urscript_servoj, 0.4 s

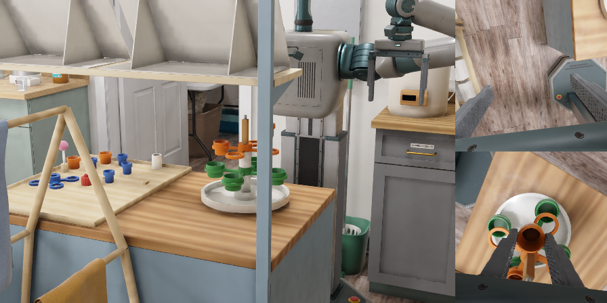R joints 111 6 -98 86 -68 86 -33, 576 72 232, -2 -1 -100, 94 35 -2, 45. L joints 123 72 -93 122 -66 108 -126, 427 401 303, 0 0 -100, 0 -100 0, 128. Torso joints 725. Base. Camera 2226 708 618, -88 -41 -26, -42 91 0
servoj([1.9305, 0.1046, -1.7159, 1.5015, -1.1928, 1.5028, -0.5705]) # right
rq_move(165) # right
servoj([2.1448, 1.2488, -1.6294, 2.1235, -1.1513, 1.8821, -2.2050]) # left
rq_move(0) # left
set_torso([0.725])
set_base([0.000, 0.000, 0.0000])

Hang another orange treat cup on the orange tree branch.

servoj([1.8998, 0.0544, -1.7350, 1.4070, -1.2231, 1.4832, -0.6682]) # right
rq_move(185) # right
servoj([2.1440, 1.2492, -1.6297, 2.1253, -1.1511, 1.8802, -2.2037]) # left
set_base([0.000, 0.000, 0.0002])
